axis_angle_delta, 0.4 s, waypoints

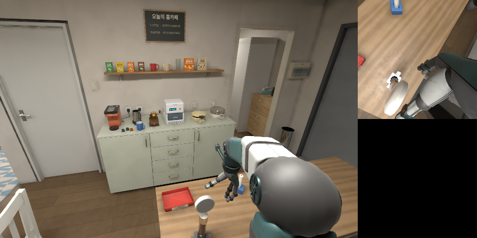R 475 -127 306, 9 60 -80, -12 -79 -60, 96, tips 15 -12 123, 21 106 124, 4 106 125. Base. Camera 30 151 856, 90 -21 -39, -23 -97 0

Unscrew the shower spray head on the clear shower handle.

position: 0.6 3.8 -4.8; rotation: -0.02 -0.04 1.00 5.6
base: 0.0 0.0 0.0
